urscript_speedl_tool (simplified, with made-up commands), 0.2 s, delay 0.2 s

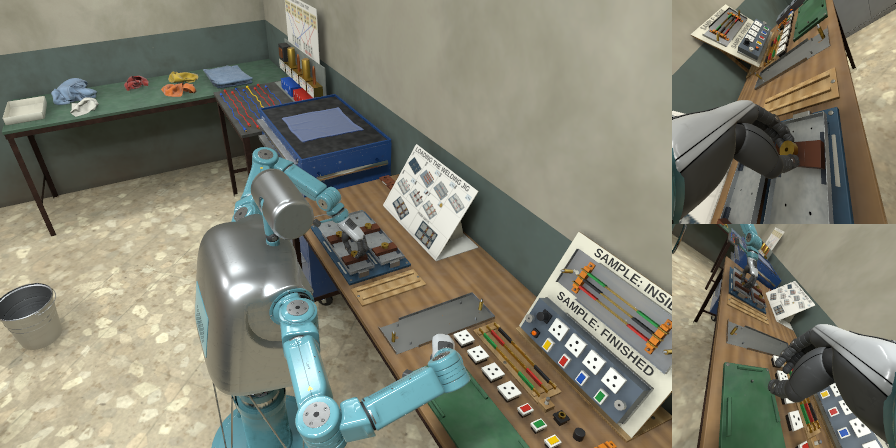R 219 1007 820, 6 97 26, 20 -26 94, 22, tips 15 29 124, 22 65 125, 4 65 125. L 27 1135 1431, 2 100 2, -85 1 53, 18, tips 15 -30 124, 24 -62 124, 7 -63 125. Base. Camera 1198, -2 57 82, 100 4 0

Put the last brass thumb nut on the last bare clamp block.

right: speedl(in_tool([0.000, 0.000, 0.000, 0.00, 0.00, 0.00]), a=5)
right: rq_move(196)
right: set_thumb([0.000, 0.000, 0.000])
right: set_index([0.000, 0.000, 0.000])
right: set_middle([0.000, 0.000, 0.000])
left: speedl(in_tool([-0.003, 0.005, 0.000, 0.05, 0.05, 1.73]), a=5)
left: rq_move(247)
left: set_thumb([0.000, 0.000, 0.000])
left: set_index([0.000, 0.000, 0.000])
left: set_middle([0.000, 0.000, 0.000])
set_base([0.000, 0.000, 0.00])
